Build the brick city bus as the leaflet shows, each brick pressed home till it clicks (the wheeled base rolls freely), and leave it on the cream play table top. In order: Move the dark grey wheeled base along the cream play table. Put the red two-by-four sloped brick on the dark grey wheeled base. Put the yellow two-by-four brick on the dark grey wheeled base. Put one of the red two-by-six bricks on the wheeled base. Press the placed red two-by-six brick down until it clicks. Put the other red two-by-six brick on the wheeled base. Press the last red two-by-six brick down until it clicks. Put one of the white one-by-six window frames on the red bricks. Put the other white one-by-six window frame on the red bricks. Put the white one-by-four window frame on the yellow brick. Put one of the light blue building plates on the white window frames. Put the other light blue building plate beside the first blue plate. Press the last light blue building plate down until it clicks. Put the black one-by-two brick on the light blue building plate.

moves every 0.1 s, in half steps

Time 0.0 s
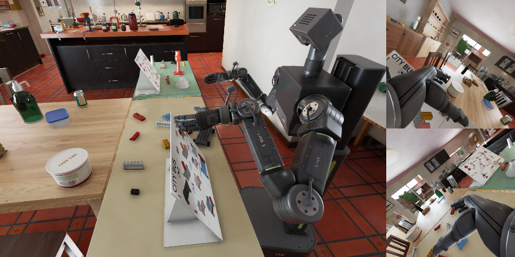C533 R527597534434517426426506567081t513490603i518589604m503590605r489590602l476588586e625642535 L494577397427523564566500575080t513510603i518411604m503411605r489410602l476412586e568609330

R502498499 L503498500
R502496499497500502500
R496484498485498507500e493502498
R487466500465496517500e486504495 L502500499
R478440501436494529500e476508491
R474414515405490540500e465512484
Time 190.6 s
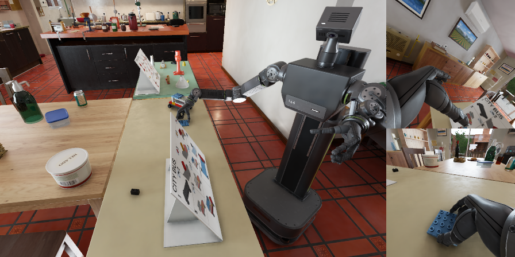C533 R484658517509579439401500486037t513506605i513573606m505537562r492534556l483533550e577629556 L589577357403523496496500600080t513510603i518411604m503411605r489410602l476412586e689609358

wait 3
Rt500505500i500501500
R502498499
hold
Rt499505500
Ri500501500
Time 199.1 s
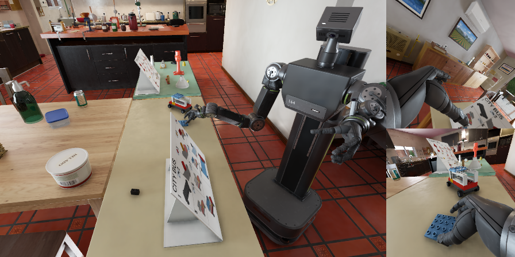C533 R487655516427567490486500599036t512506605i512573605m505537562r492534555l482533550e594652505 L590578357403523496496500600080t513510603i518411604m503411605r489410602l476412586e690609358

R479520499
R482516499
R487512500
R493508500
R496504501
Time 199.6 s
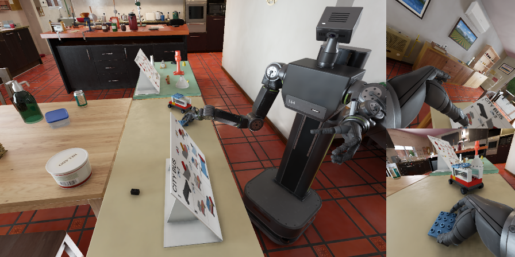C533 R484658515427567490486500599037t513506605i512573605m505537562r492534555l482533550e592651505 L590578357403523496496500600080t513510603i518411604m503411605r489410602l476412586e690609358

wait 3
R498500501t499503500
Rt499506500
R498500501
Rt500505500
hold
Rt499504500
Rt499503500i500496500
R498502501t500505500i501493500m500500497r500500498l500500498
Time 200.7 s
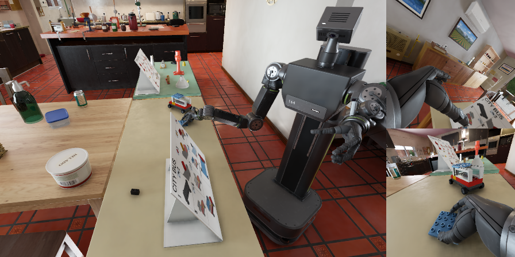C533 R484658515427567489486500599032t513510605i512573605m505537562r492534555l482533550e592651505 L590578356403523496496500600080t513510603i518411604m503411605r489410602l476412586e690609358

R498504501
R500506503t499506499i500494500r500500497
Rt499507499i500495500m500500497l501500498
Ri500494500r500500498
R500500503m500500497r500500498
R500494503
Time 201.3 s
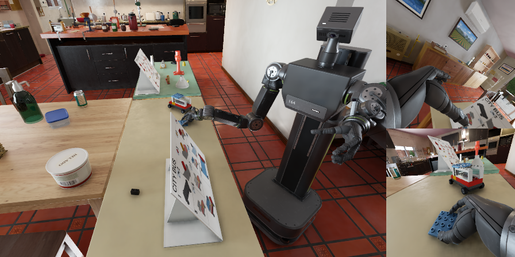C533 R484658515426567490486500599030t514510604i513570605m505537557r492534551l483533546e592651505 L590578356403523496496500600080t513510603i518411604m503411605r489410602l476412586e690609358

R500488503
R501480502r500501499l500501499
R501476502
R501478502
R501484502
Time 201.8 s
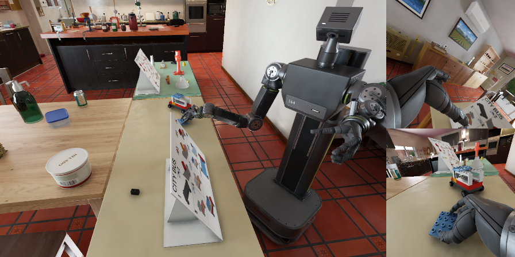C533 R484655515427567490486500599030t513511604i513570606m505537556r492535550l482534545e591651504 L590577357403523496496500600080t513510603i518411604m503411605r489410602l476412586e690609358

hold
hold
hold
hold
R500490500e495498506
R502480503
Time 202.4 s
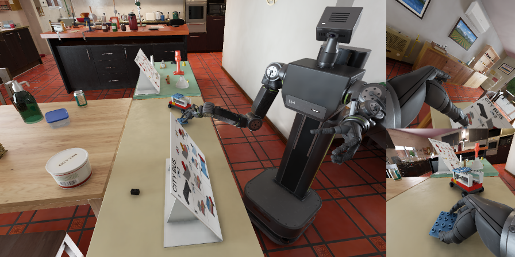C533 R484653515426567490486500599030t513511604i513570606m505537556r492535550l482534545e590651504 L590578357403523496496500600080t513510603i518411604m503411605r489410602l476412586e690609358

R514464512500496500500
R528454527500490500500
R543442550500484500500
R552434568500476500500
R552430581500470500500e525506589
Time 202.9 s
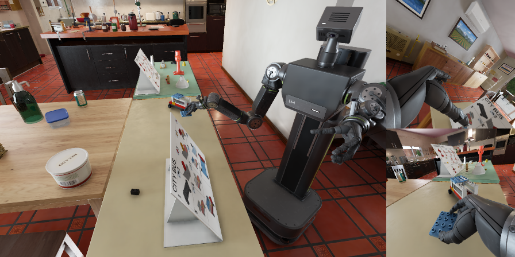C533 R491643523428567482476501597030t513511604i513570606m505537556r492535550l482534545e593652511 L590578357403523496496500600080t513510603i518411604m503411605r489410602l476412586e690609358

R547432588500464500500
R539432591500462500500
R532434591500460500500
R526436593500458500500e508470620
R519438597501458502500e515454642
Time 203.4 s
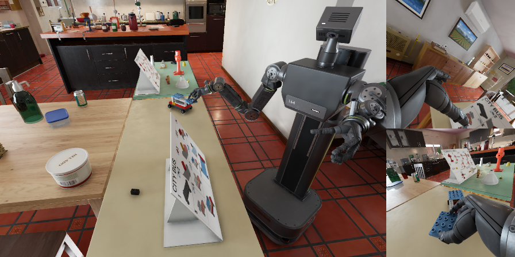C533 R498629542436567463451501587030t513511604i513570606m505537556r492535550l482534545e596650533 L590578357403523496496500600080t513510603i518411604m503411605r489410602l476412586e690609358

R511442600501458502500e523432661
R499446601500460500500e527412663
R476460594500462500500e514402643
R454476578498466501500e492412604
R440502543498474501500e474440558
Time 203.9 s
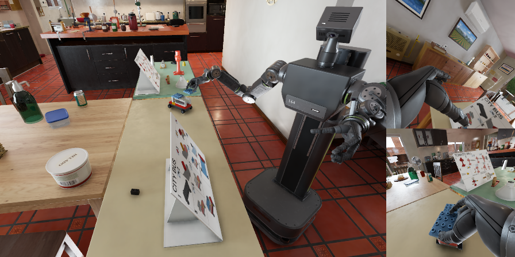C533 R494621561449568447428500570030t513511604i513570606m505537556r492535550l482534545e599633563 L590577357403523496496500600080t513510603i518411604m503411605r489410602l476412586e690609358

R439526512498482501500
R456544496500490500500
R478554494
R494546495
R502534499
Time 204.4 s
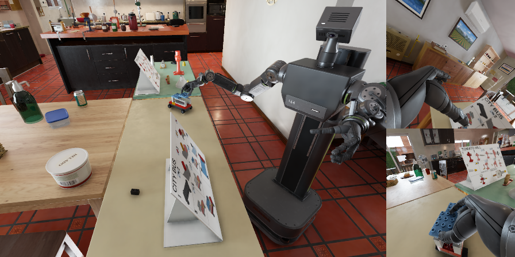C533 R487630561452568444424500565030t513511604i513570606m505537556r492535550l482534545e595630565 L589577357403523496496500600080t513510603i518411604m503411605r489410602l476412586e689609358

R502520499
hold
hold
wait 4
R504498499
hold
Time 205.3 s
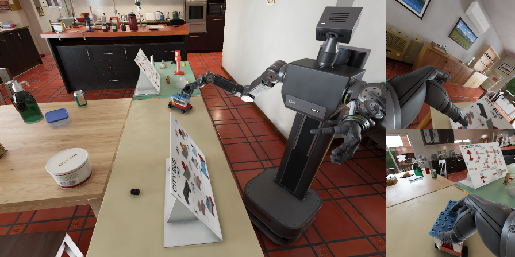C533 R487632560452568444424500565030t513511604i513570606m505537556r492535550l482534545e595631564 L589577357403523496496500600080t513510603i518411604m503411605r489410602l476412586e689609358

hold
hold
R498502501
R497504502
R495506504
R496506505
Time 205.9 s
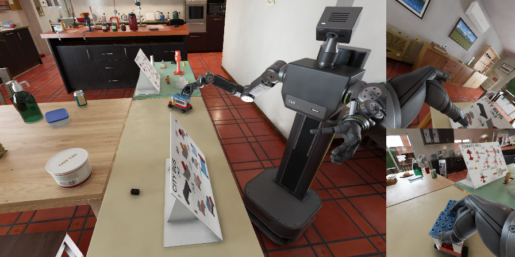C533 R486633561452568444424501565030t513511604i513570606m505537556r492535550l482534545e595632564 L589577357403523496496500600080t513510603i518411604m503411605r489410602l476412586e689609358

R498506504
R501506502
R502506499
R502506499
hold
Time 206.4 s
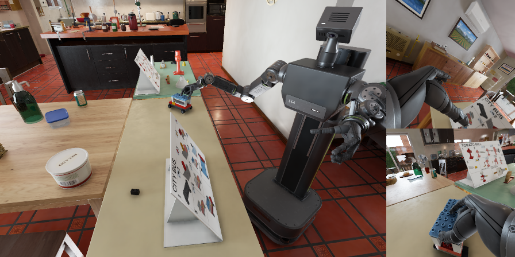C533 R486634561452568444424500565030t513511604i513570606m505537556r492535550l482534545e595632563 L589577357403523496496500600080t513510603i518411604m503411605r489410602l476412586e689609358

R501504502
hold
hold
hold
R503506500t500513499i500487499
R503510500t501522496i501478496r499500499
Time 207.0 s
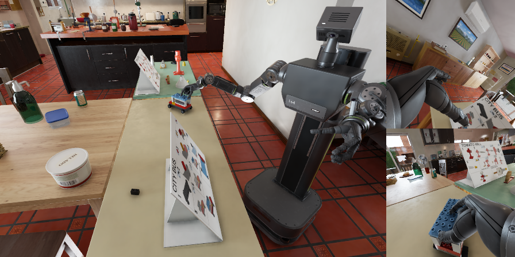C533 R486635561452567444424500565030t513511604i513570606m505537556r492535550l482534545e595632563 L590577357403523496496500600080t513510603i518411604m503411605r489410602l476412586e689609358

R503514500501500502500t502528493i502472494m500501498r499501498l500501499
R502518499
R500522500r500501498l500500498
R500526500500500500500m500500498r500501498l500500498
R497528500
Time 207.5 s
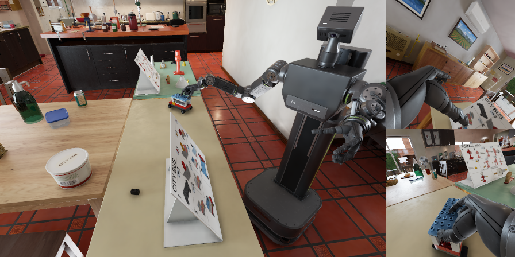C533 R487635561451567444424498565030t517512604i515571606m505538553r491536548l482534543e596633563 L590577356403523496496500600080t513510603i518411604m503411605r489410602l476412586e689609358

R497530500
R497528500
R496528498500502497500
hold
hold
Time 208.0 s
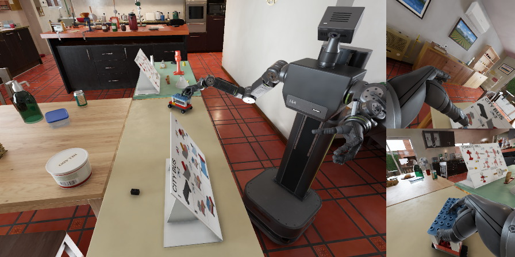C533 R487636561450566444424497565029t518512604i516571606m505537553r491536547l482534543e597633562 L591577356403523496496500600080t513510603i518411604m503411605r489410602l476412586e689609358

hold
R494526499t498529492i500469492l500501500
R494528499t498530492
R494530499
R495532496
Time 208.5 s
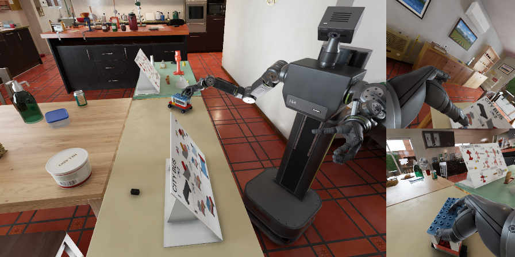C533 R487636562450566444424497565029t519512604i517571606m505537553r491536547l481535543e597633562 L591577356403523496496500600080t513510603i518411604m503411605r489410602l476412586e689609358

hold
hold
hold
R493530498
hold
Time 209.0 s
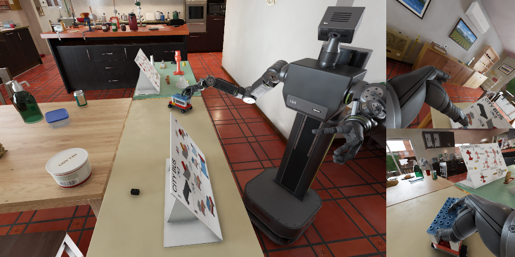C533 R487637562449566444424497565029t520512604i518571606m505537553r491536547l481535543e597634562 L591577356403522496496500600080t513510603i518411604m503411605r489410602l476412586e689609358

hold
hold
hold
R495532496501500494500
R495534496
R495536496
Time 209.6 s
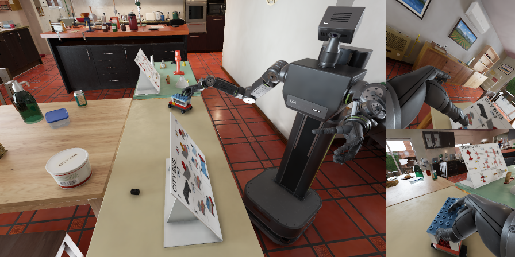C533 R487637562449566444424496565029t520513604i518571606m505537553r491536547l481535543e597634562 L591577356403522496496500600080t513510603i518411604m503411605r489410602l476412586e689609358

R492538496
R492538496501502494500
hold
hold
hold
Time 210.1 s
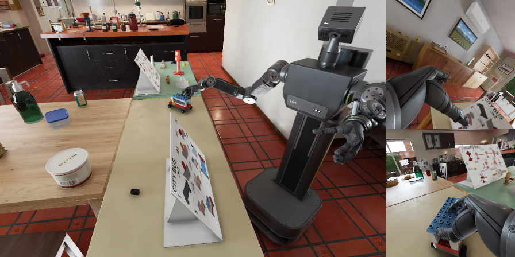C533 R487637562449566445424495565029t521513604i519572606m505537553r491536547l481535543e597634562 L591577356403522496496500600080t513510603i518411604m503411605r489410602l476412586e689609358

hold
hold
R492538496
R492540496
R492542496
R492544496
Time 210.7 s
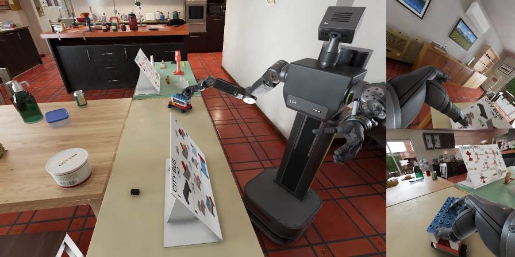C533 R487637562449566445424495565028t521514604i519572606m505537553r491536547l481535543e597634562 L591577356403522496496500600080t513510603i518411604m503411605r489410602l476412586e689609358

hold
hold
hold
hold
hold
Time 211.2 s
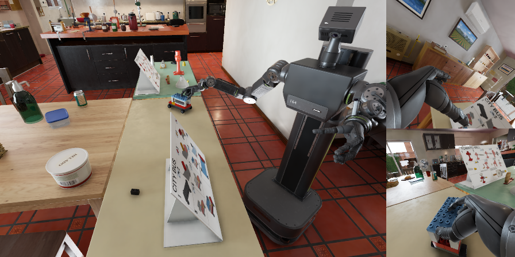C533 R487637562448566445424495565028t522515604i520573606m505537553r491536547l481535543e597634562 L591577356403522496496500600080t513510603i518411604m503411605r489410602l476412586e689609358

R492540493t495527493
R492538493t495522495i497470494m500500501r500500501l500499501
R491536494t495508500i495484499m500500505r500499504l501498502
R491532494t493494501i493497500r500498506l501497505
R491528494500500493500t493490501i493501500m500498507r500498507l501499504
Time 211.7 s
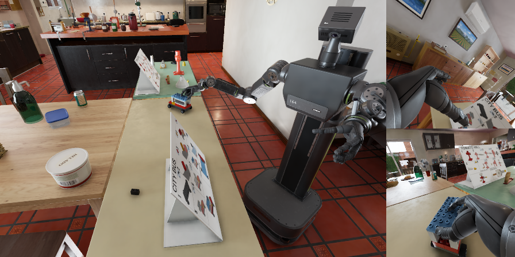C533 R487637562449566445424495565028t522514604i520573606m505537556r492535551l482533545e597634562 L591577357403522496496500600080t513510603i518411604m503411605r489410602l476412586e689609358

R492524493t491488500i492500499m500499506
R494520495t489487500i492500500l500500501
R495512494t490492499i491496500l500500501
R500508493t497499500i491491501l500500501
R501506494t500502500i491489500l500500501
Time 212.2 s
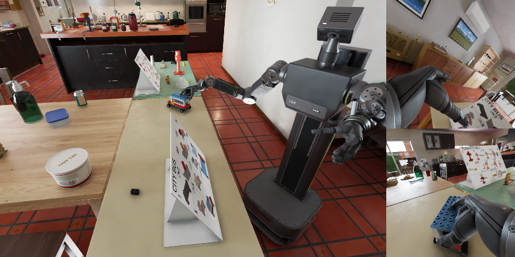C533 R487637561449567446424494565043t511502604i516580605m505536562r492534555l482533548e597634562 L590577356403523496496500600080t513510603i518411604m503411605r489410602l476412586e689609358

R502506496t502503500i493488500l500500501
R500502497i494489500l500500501
R502498499
R500492500i495493500
R501486502i496496499l501500501
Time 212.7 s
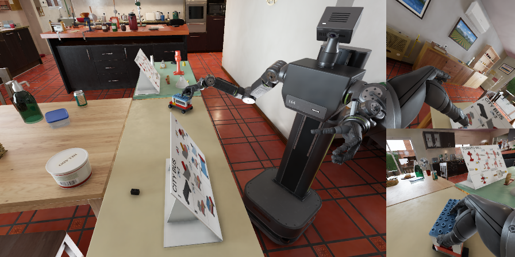C533 R487635560450567445424496565035t513505604i511569606m505536562r492534555l482533549e597634562 L590577356403523496496500600080t513510603i518411604m503411605r489410602l476412586e689609358

R502482503i497499499
R504482502i498501499
Ri500505500
Ri501505500
Ri502504500
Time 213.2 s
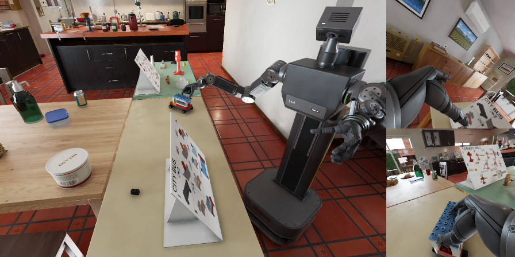C533 R487633560451567445424498565036t513505604i511572605m505536562r492534555l482533550e596633563 L590577357403523496496500600080t513510603i518411604m503411605r489410602l476412586e689609358

hold
hold
R504494499
R506490498498500497500
R514486495495500494500
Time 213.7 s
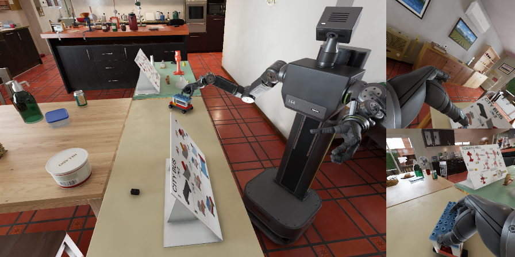C533 R487632560451567444424499565037t513505604i513573605m505536562r492534555l482533550e596633563 L589577357403523496496500600080t513510603i518411604m503411605r489410602l476412586e689609358

R518484491493498490500
R524488489490498490500
R527494489490498490500
R524500489491498492500
R521506491494498492500
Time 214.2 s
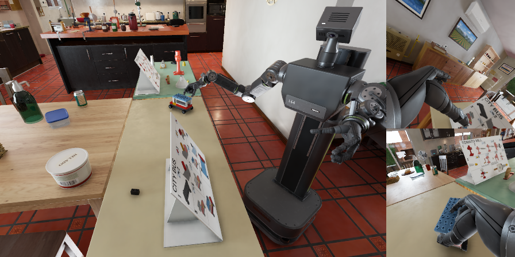C533 R492631558456567440424508564037t513505604i513573605m505536562r492534555l482533550e597632564 L590577357403523496496500600080t513510603i518411604m503411605r489410602l476412586e689609358

R514508495495498494500
R508508497
R504510499
R503512500
R503514500e508500501
